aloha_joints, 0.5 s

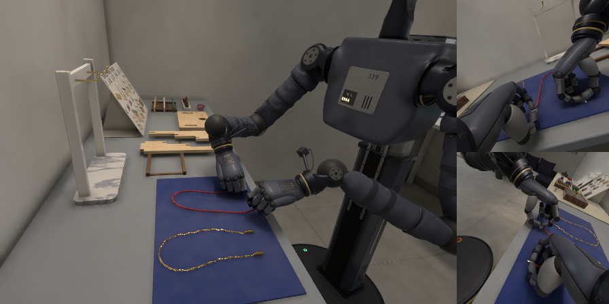R joints 24 26 -31 100 70 -86 -33, 428 -89 802, -27 7 -96, 25 97 0, 0, tips 18 36 106, 20 54 108, 6 44 69, -10 40 62, -21 40 55. L joints 0 20 -40 124 -12 -55 50, 448 19 823, 32 -34 -88, -93 8 -37, 0, tips 18 -35 106, 19 -54 108, 7 -44 64, -10 -42 57, -22 -41 52. Torso joints 679. Base. Camera 803 482 1249, -44 -79 -42, -89 46 8
[0.000, 0.342, -0.702, 2.158, -0.215, -0.959, 0.869, 0.00, 0.018, -0.035, 0.106, 0.019, -0.054, 0.108, 0.007, -0.044, 0.064, -0.010, -0.042, 0.057, -0.022, -0.041, 0.052, 0.425, 0.462, -0.537, 1.741, 1.228, -1.504, -0.572, 0.00, 0.018, 0.036, 0.106, 0.020, 0.054, 0.108, 0.006, 0.044, 0.069, -0.010, 0.040, 0.062, -0.021, 0.040, 0.055, 0.679, 0.000, 0.000, 0.000]

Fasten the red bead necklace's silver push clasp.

[0.000, 0.342, -0.702, 2.158, -0.215, -0.958, 0.869, 0.00, 0.018, -0.038, 0.105, 0.020, -0.051, 0.106, 0.007, -0.044, 0.064, -0.010, -0.042, 0.057, -0.022, -0.042, 0.052, 0.353, 0.470, -0.468, 1.851, 1.132, -1.463, -0.347, 0.00, 0.018, 0.039, 0.105, 0.019, 0.050, 0.106, 0.006, 0.044, 0.064, -0.010, 0.040, 0.059, -0.021, 0.041, 0.052, 0.679, 0.000, 0.000, 0.000]
